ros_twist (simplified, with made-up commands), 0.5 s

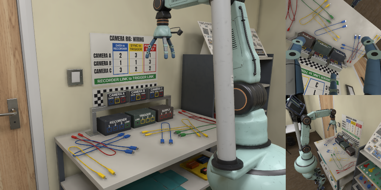R 423 -1 1276, 0 0 -100, 0 100 0, 142, tips 0 -82 147, 71 41 147, -71 41 147. Base. Camera -402 773 1296, 77 -61 -20, -62 -79 0

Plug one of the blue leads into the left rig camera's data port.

twist: {linear: {x: 0.000, y: 0.000, z: -0.025}, angular: {x: 0.00, y: 0.00, z: 0.00}}
gripper: {position: 0.142}
thumb: {thumb_x: 0.000, thumb_y: 0.000, thumb_z: 0.000}
index: {index_x: 0.000, index_y: 0.000, index_z: 0.000}
middle: {middle_x: 0.000, middle_y: 0.000, middle_z: 0.000}
cmd_vel: {linear: {x: 0.001, y: 0.000}, angular: {z: 0.000}}
